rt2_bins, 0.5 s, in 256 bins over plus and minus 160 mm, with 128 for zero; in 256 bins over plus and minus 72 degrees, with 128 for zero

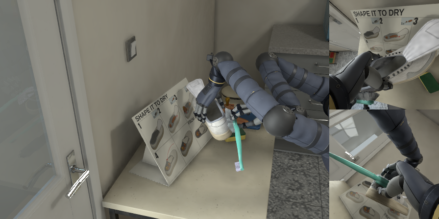R 479 123 250, 88 11 -47, 43 27 86, 38, tips 14 20 124, 24 72 126, 6 73 125, -10 43 56, -22 41 51. L 576 32 236, -29 -28 -91, -84 -38 39, 79, tips 14 -3 124, 21 -100 126, 4 -94 125, -12 -95 122, -28 -96 106. Camera 485 1271 905, 19 -86 -47, -98 -20 -4

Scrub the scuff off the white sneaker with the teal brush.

0 132 115 131 128 128 128 194 128 128 128 128 128 128 128 128 128 128 128 128 128 128 128 128 128 128 128 128 128 84 129 128 128 128 128 128 128 128 128 128 128 128 128 128 127
